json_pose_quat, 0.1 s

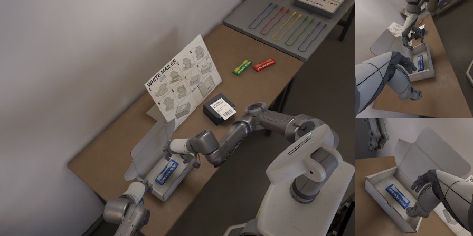R 534 -37 135, 7 2 -100, 97 25 8, 56, tips 13 15 134, 26 87 135, 7 87 135, -11 44 71. L 528 188 162, 1 -6 -100, -32 95 -6, 62, tips 12 -12 134, 26 -90 136, 7 -90 136, -11 -43 71. Base. Camera 96 428 1376, 37 -43 -82, -81 -58 -7
{"right": {"position": [0.534, -0.037, 0.135], "rotation": [0.023, 0.611, 0.791, 0.030], "gripper": 0.056, "thumb": [0.013, 0.015, 0.134], "index": [0.026, 0.087, 0.135], "middle": [0.007, 0.087, 0.135], "ring": [-0.011, 0.044, 0.071]}, "left": {"position": [0.528, 0.188, 0.162], "rotation": [0.002, -0.161, 0.986, -0.032], "gripper": 0.062, "thumb": [0.012, -0.012, 0.134], "index": [0.026, -0.090, 0.136], "middle": [0.007, -0.090, 0.136], "ring": [-0.011, -0.043, 0.071]}, "base": [0.000, 0.000, 0.000]}

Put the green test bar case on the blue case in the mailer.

{"right": {"position": [0.525, -0.052, 0.143], "rotation": [0.030, 0.558, 0.828, 0.044], "middle": [0.007, 0.088, 0.135], "ring": [-0.011, 0.044, 0.070]}, "left": {"position": [0.529, 0.188, 0.162]}}
